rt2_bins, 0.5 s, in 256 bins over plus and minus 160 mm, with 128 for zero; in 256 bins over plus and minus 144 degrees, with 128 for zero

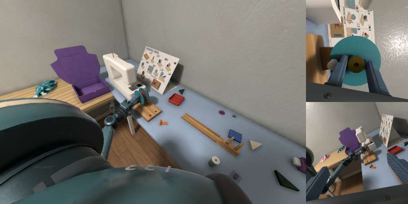R 363 -256 354, 24 97 -7, 93 -25 -27, 110. L 464 394 108, 99 -5 10, -11 -27 96, 36. Base. Head 32 43. Camera 100 44 537, 62 39 -68, 53 -85 0

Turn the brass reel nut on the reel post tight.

0 128 128 128 128 128 128 0 127 128 129 103 134 125 172 128 128 128 128 128
